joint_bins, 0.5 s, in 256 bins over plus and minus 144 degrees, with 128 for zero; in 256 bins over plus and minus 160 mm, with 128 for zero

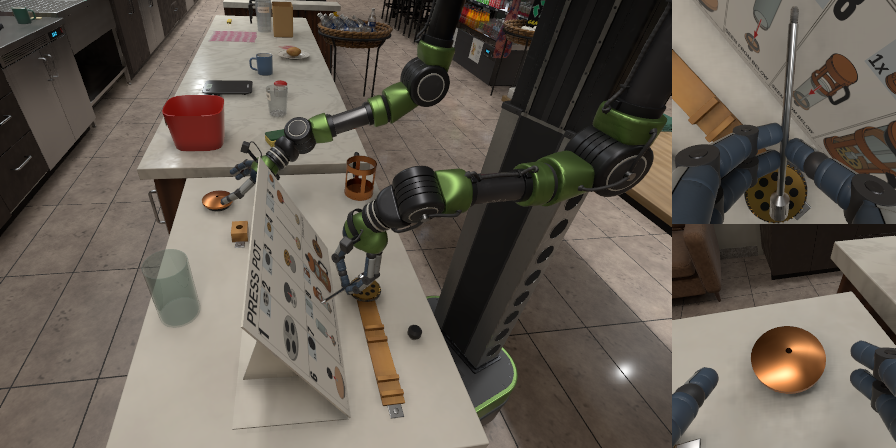R joints 19 0 72 60 -31 37, 601 -384 72, 66 -48 -58, -52 -85 10, 100, tips 0 -59 145, 12 58 146, -12 58 147. L joints -17 -6 95 27 -53 114, 496 79 88, 27 10 -96, 38 -92 1, 1, tips 0 9 145, 12 -9 146, -12 -8 147. Torso joints 831. Base. Camera 791 506 642, -40 -68 -62, -88 48 5

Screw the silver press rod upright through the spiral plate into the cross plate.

128 128 128 128 128 128 203 128 128 128 128 128 128 128 128 128 125 122 131 132 137 111 0 128 128 128 128 128 128 128 128 128 128 128 128 128
